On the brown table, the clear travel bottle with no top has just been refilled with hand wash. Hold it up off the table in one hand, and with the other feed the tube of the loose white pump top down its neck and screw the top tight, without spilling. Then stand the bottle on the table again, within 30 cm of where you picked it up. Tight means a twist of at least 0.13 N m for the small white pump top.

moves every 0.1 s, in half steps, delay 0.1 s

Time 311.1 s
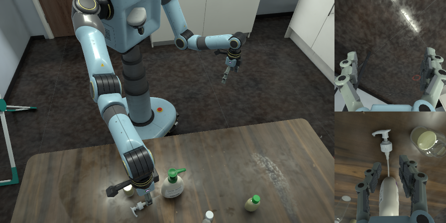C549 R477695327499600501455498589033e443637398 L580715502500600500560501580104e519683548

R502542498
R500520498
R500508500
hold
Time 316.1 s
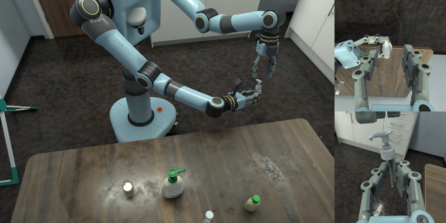C549 R594683438589510545546487412005e474665449 L594662443502597477599502514046e541635510

hold
hold
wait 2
L498508496
L498522492
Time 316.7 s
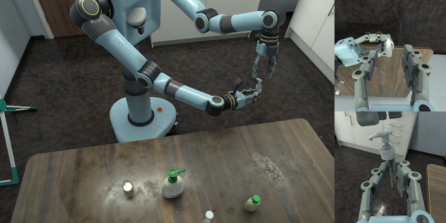C549 R594683439589510545546488412005e474666450 L594662443502597477599502514046e541635510

L497540488
L497550486
L497544488500500498500
L498530492
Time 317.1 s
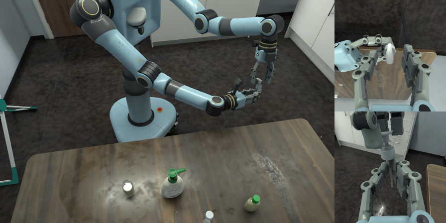C549 R594683439589510545545488412005e474666450 L594671440502597477599502514046e540637510

R500498502 L500514496
hold
hold
L498498500500500500460
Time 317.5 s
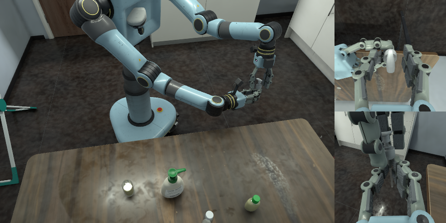C549 R594683439589510545546488412005e474665450 L594674440502597477599501514046e540637510

L498498500500500500460
L500498500500500500460
L500498502500500500464
hold
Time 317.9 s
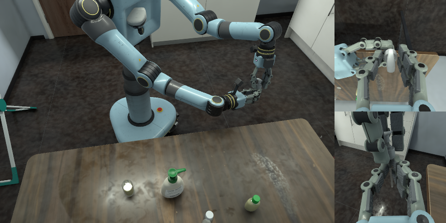C549 R594683439589510545546488412005e474665450 L594674439502597477599501514023e540637510

hold
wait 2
R500500500500500500540
R500500500500500500540
R498498500500500500540
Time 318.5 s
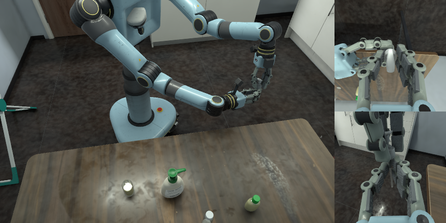C549 R594683439589510545546488412006e474665451 L594674440502597477599501514022e540637510

R498498500500500500540
R498500500500500500540
R500500500500500500530
hold
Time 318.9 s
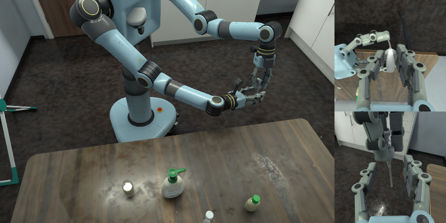C549 R594683439589510545546488412056e474666450 L594674440502597477599501514022e540637510

hold
R492498498
R480496491
R459494474
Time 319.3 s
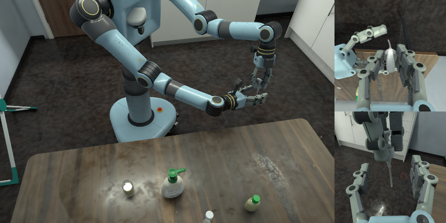C549 R594683438589510545546488412072e474666450 L594674440502597477599501514022e540637510

R434492457
R412490440
R403488426500500498500
R399488418 L498498500500492502500
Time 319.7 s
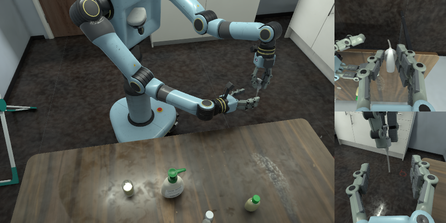C549 R581682430589510544545488412072e464673448 L594674440502597477599501514022e540637510

R398488416 L500496500500480504500
R395488417 L500494502498456510500
R393486419 L500490504497430516500
R391484421 L500488504497412522500
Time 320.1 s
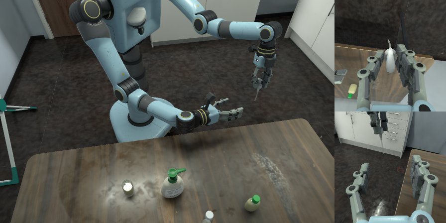C549 R557679411589510544545488412072e443678435 L594673440502597477593506536022e540637510

R391484419 L500486504497402524500
R389486421500500500500 L500486504497398524500
R391484421 L500488504499398524500
R389484423498502500500 L500486504497398524500
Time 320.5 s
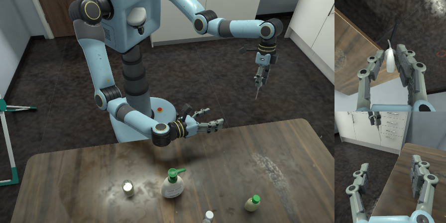C549 R535677395589511544545488411072e424675423 L594671440502597477546520587022e540637510

R389484423498502500500 L500486504497398524500
R391484423498504500500 L500488506497398524500
R391484419498504500500 L500486504497398524500
R391486419496506500500 L500488504497398526500
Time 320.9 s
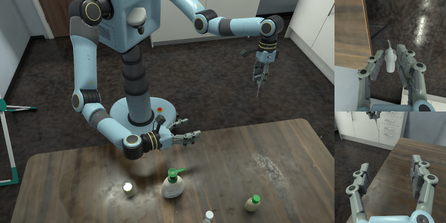C549 R515674381590512542543487411072e410669416 L594668441502597477481523595022e540636510

R391486419494508500500 L500486504497398526500
R391486419494510500500 L500486506499396524500
R391486417494512500500 L500486506499396524500
R391492417494512500500 L500486504497398524500
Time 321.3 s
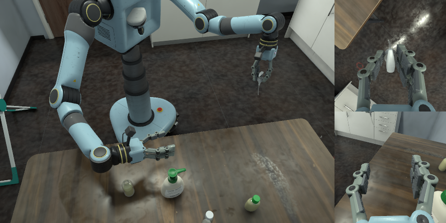C549 R492671365592514536538483409072e395658409 L594666442502597477419515556022e541636510

R391496419492514500500 L500486504497398524500
R391506423494518502500 L500488504499404522500
R389518427498522502500 L500490504499416520500
R391538437506524502500 L500492504499440514500
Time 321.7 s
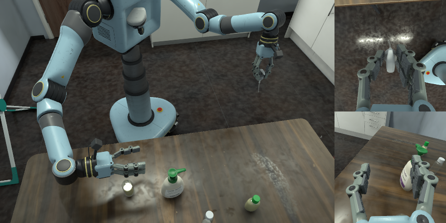C549 R467671346596516524527479406072e384647406 L594663443502597477402497480022e541635510

R398560450514526505500 L500494504500466508500
R413578466522526505500 L500496502500486502500
R433586483526526505500
R456572494522520505500
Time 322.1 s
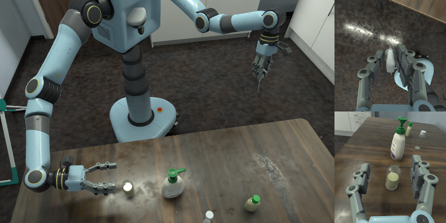C549 R449682338598517511513488402072e382647406 L594662443502597477409492459022e541635510

R474544501514512505500
R490518502
R496506500502502502500
hold
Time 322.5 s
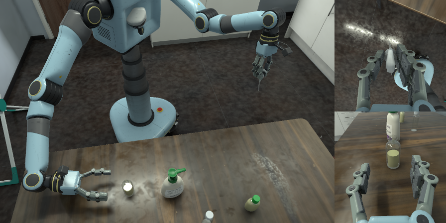C549 R443692337598519503503500400072e382650409 L594662443502597477409492459022e541635510

hold
hold
R512502501
R528508499
R550512496
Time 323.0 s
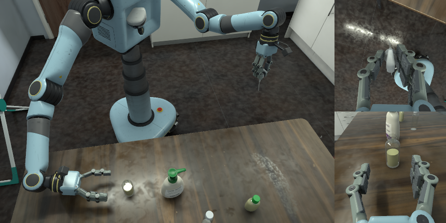C549 R443693337598519503503500400072e382650408 L594662443502597477409492459022e541635510

R566514495
R568510497 L500500500
R556506498
R536500500
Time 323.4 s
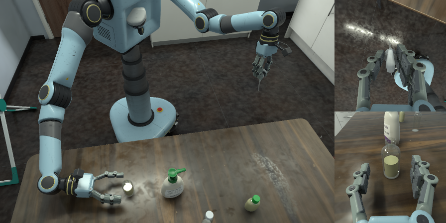C549 R456696336598519503503500400072e390654408 L594662443502597477409492459022e541635510

R518500501
hold
hold
hold
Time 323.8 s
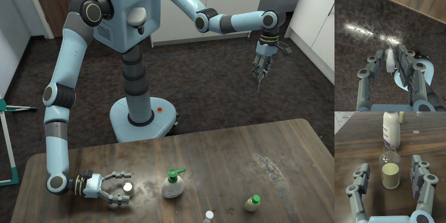C549 R461696336598519503503500400072e393656408 L594662443502597477409492459022e541635510

R500498500500500500460
R500498500500500500460
R500498500500500500460
R500500502500500500460
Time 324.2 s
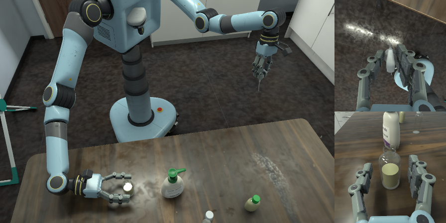C549 R461696336598519503503500400051e393655407 L594662443502597477409492459022e541635510

R500498502500500500460
R500498500500500500462
hold
hold
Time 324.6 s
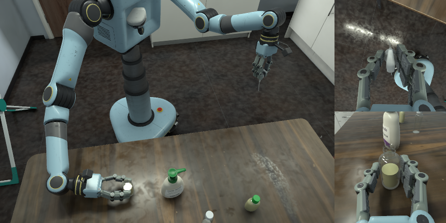C549 R461696336598519503503500400036e393655408 L594662443502597477409492459022e541635510

hold
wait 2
R500492502
R502484504
R512474511500496498500
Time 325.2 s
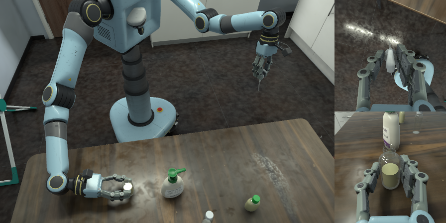C549 R461695336598519503503500400036e392655408 L594662443502597477409492459022e541635510

R525466521500492498500
R548466540500486496500
R568472559500482496500
R583482572502480496500
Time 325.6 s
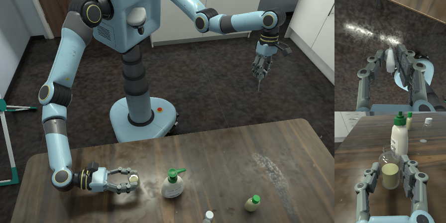C549 R470689344598517512512500401036e389656409 L594662443502597477409492459022e541635510

R591488578502480498500
R597494578500482500500
R599498576498484502500
R601498576498486500500
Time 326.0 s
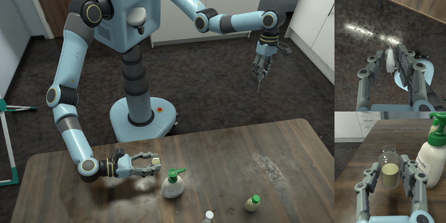C549 R490687360595517524525500403036e395662412 L594662443502597477409492459022e541635510

R601498576498488500500
R601496574498490500500
R601496572496490500500
R601496572496490500500
